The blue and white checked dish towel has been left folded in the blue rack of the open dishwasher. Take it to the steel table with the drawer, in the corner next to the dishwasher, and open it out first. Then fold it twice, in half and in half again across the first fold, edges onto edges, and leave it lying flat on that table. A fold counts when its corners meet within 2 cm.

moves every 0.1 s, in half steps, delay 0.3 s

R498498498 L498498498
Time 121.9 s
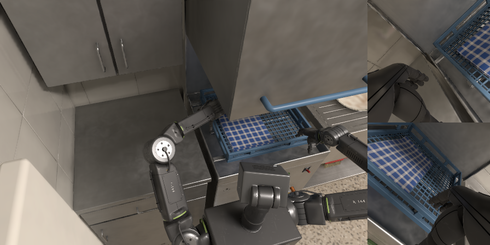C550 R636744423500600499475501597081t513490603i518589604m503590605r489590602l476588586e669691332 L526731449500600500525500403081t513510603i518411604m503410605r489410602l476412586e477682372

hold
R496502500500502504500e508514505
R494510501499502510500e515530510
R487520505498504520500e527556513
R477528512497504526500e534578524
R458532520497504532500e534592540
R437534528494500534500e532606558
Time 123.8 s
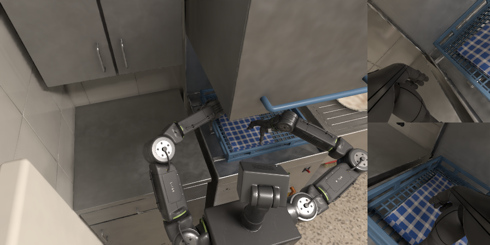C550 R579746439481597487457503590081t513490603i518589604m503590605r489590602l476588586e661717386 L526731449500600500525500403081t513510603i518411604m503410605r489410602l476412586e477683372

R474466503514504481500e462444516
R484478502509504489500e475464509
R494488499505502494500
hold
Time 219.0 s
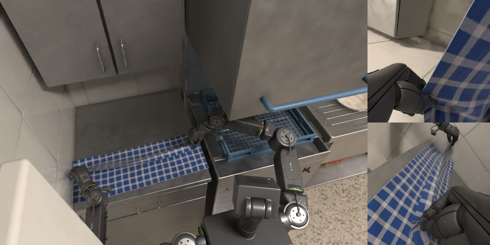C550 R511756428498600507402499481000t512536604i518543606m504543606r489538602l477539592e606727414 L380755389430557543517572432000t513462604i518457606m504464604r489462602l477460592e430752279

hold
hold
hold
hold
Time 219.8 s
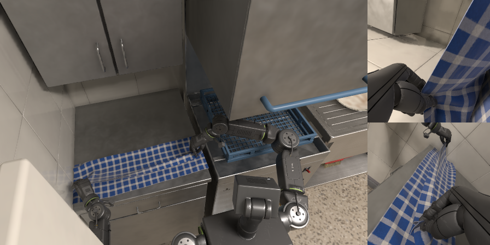C550 R513760422497600499402497482000t512536604i518543606m504543606r489538602l477539592e608729414 L382760381430559541518569430000t513462604i518457606m504464604r489462602l477460592e433753273

hold
hold
hold
R505504492 L503500494
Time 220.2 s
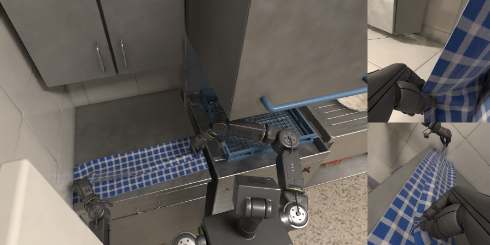C550 R513760422497600499402497482000t512536604i518543606m504543606r489538602l477539592e608729414 L382761381430559541518569430000t513462604i518457606m504464604r489462602l477460592e433753273

R505508486500500502500 L503506488498500500500
R506518477 L504514478496498500500
R509528469498498504500 L503522472494498499500
R510534467 L503528470492500499500
R510538467496500504500e518514500 L503532472490500497500
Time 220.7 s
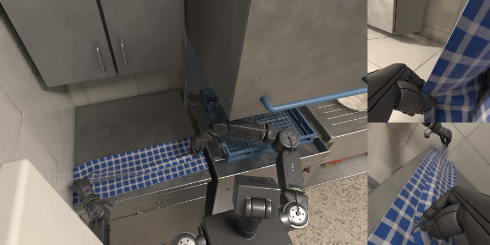C550 R513761421496600499402496482000t512536604i518543606m504543606r489538602l477539592e609730414 L382761381430559540518569430000t513462604i518457606m504464604r489462602l477460592e434754272

R509540473 L502534478492500497500
R508538481498500502500 L502534482492500497500
R508538485498500502500 L504532484494500499500
R505534488 L503530488494500499500
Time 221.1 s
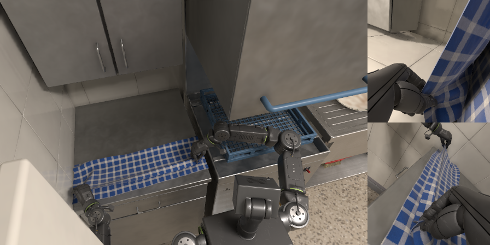C550 R514766416495600498402495481000t512536604i518543606m504543606r489538602l477539592e612732415 L382766376431561538519566427000t513462604i518457606m504464604r489462602l477460592e436754270

R505526490498500502500 L503524490
R505516492 L503516494496500500500
R505510494
hold
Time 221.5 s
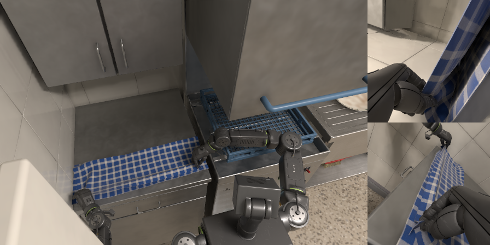C550 R515773413494600496402493482000t512536604i518543606m504543606r489538602l477539592e614735415 L382772373431564535520563425000t513462604i518457606m504464604r489462602l477460592e437754268

hold
hold
hold
Rt506533479i497480490m500490494r500503501l498503501 Lt505466477i497522488m501506495r500497500l499498500
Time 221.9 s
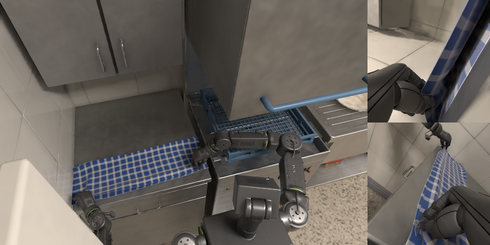C550 R515776413493600496402493482000t512536604i518543606m504543606r489538602l477539592e614736415 L382774373432564534520562424000t513462604i518457606m504464604r489462602l477460592e437754268

R502498500t502510495i499500499m499506499r499514502l496514503 Lt502487492i499506497m500493500r499490501l497488502
Rt501478502i500524501m500525501r498532502l498529501 Lt500515500i501486500m500480502r498477501l498478501
Rt501466501i500528500m501527500r499533500l501532498 L502498498t499527501i501479499m499473501r500478500l500478500
Rt502461500i499526499m502521500r501522498 Lt499529501i499479499m501476501r501486499
Ri499516498m501513499r502510497l502512497 Lt499518500i499487499m500486499r501491499
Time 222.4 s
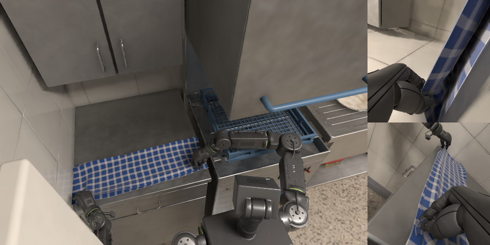C550 R515776413493600496402493482000t511537603i518545606m502547605r489546604l474548594e614737415 L382774373432564534520562424000t514461603i518455606m503460604r489456603l475453593e437754268

Rt500490498i499507499r501504498l501505498 Lt500506500i499496500m500495500l501495499
Rt500501500 Lt501504500l501497499
Rt501504501r500501500l501500500 L500500498m500501500
Rt500504501l500501500 Lm500501500
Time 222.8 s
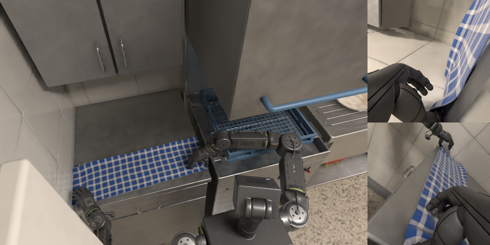C550 R515776413493600496402493482062t513499604i517574605m503573606r489574602l476576591e614737415 L382774373432564534520562424039t512485604i518434605m503434605r489436602l476435593e437754268

R502498498 Lt501504501
Lt502505501
R504496498
L502500496
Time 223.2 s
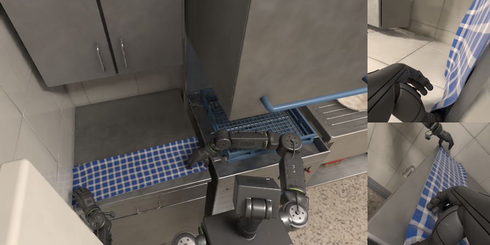C550 R515776413493600496402493482060t513503605i517576605m503576606r489576602l476578591e614737415 L382774373432564534520561424039t512485604i518434605m503434605r489434602l477432592e437754268

Lt502506501
R502496498
L502500496
R502494500 L503500494t503507500
R502494500 L503496490
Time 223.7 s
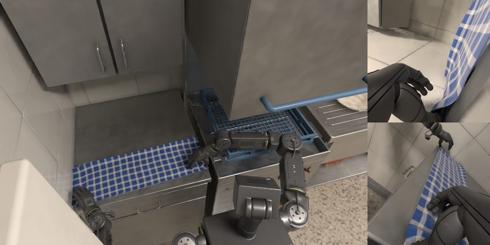C550 R515775413493600496402493482060t513503605i517576605m503576606r489576602l476578591e614736415 L382774373432564534520561424038t512485604i518434605m503434605r489434602l477432592e437754267

R504492500 L505492486t503508500
R504490498 L508488483
R504490498 L508486479
R502484496 L510482477500502498500
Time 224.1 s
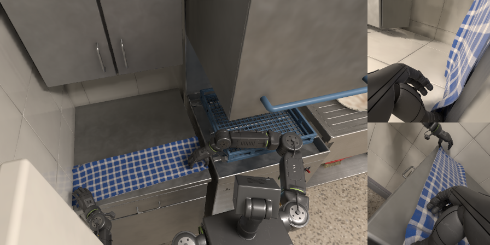C550 R516775413493600496402493482060t513503605i517576605m503576606r489576602l476578591e615736415 L382774372432565534520561424040t513486604i518434605m503434605r489434602l477432592e438754266

R500472496 L513474473496506496500t500501500
R498456496 L517462472493512491500t498496500
R496442496e488468497 L519452468489518489500t498495500
R497440494498500500500 L521448472489518489500e524402478
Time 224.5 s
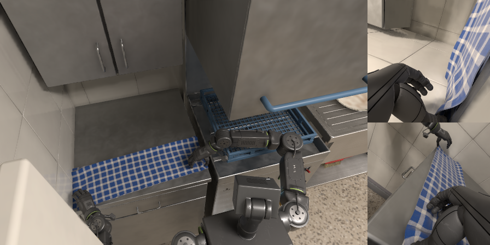C550 R516773413493600496402493482060t513503605i517576605m503576606r489576602l476578591e615735414 L384772368432565534520561423046t515493605i518434605m503434605r489434602l477432592e441752263

R497448494 L518456480491516491500t499497500e521410488
R498466496 L513468489495510493500e515436495
R500482498 L507482495e506466503
Le502486502
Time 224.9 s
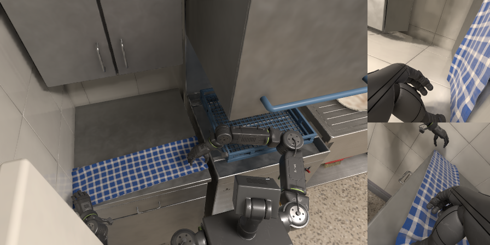C550 R515764412494600496402493482060t513503605i517576605m503576606r489576602l476578591e613731414 L386765364439571536517556419042t513489605i518434605m503434605r489434602l477432592e444740259

L502498498500502500500
L502498498
hold
hold
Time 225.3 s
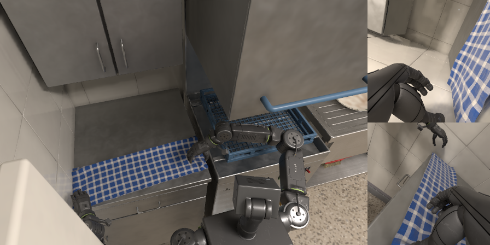C550 R514760412494600495402493482060t513503605i517576605m503576606r489576602l476578591e613729414 L388762363443573537515553417040t512487605i518434605m503434605r489434602l477432592e446731259

hold
L502498502
L502498516506506501500
L506494543514514499500
L510492575524528499500
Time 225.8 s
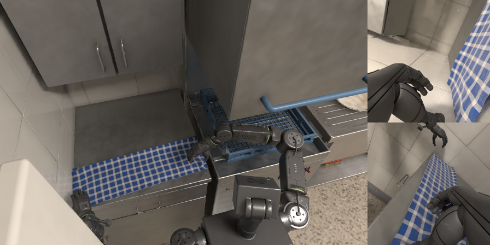C550 R514760412494600495402493482060t513503605i517576605m503576606r489576602l476578591e613729414 L388762362443573537514553416040t512487605i518434605m503434605r489434602l477432592e446731259

L522490611532542497500
L543488643536558498500
L571486666534574498500e422550612
Re498498500 L604488678526588499500e425550639
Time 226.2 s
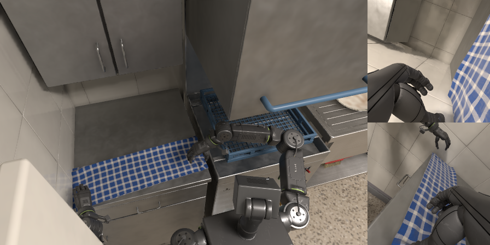C550 R515760412494600495402493482060t513503605i517576605m503576606r489576602l476578591e613729414 L389761372448570550506561421040t512487605i518434605m503434605r489434602l477432592e442735262

L634494675512600503500e433536662
L658502659495608512500e445516677
Re498500500 L665510634474608519500e464486685
L654518603457600530500e484464685
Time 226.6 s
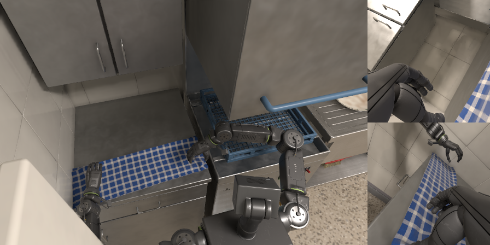C550 R514760412494600495402493482060t513503605i517576605m503576606r489576602l476578591e613729414 L402759402479558579475575438040t512487605i518434605m503434605r489434602l477432592e429744280

L625518572441584540500e504440673
L590514544435566547500e520428655
L556504522434548551500e533422628
L527492507440530552500e537424602
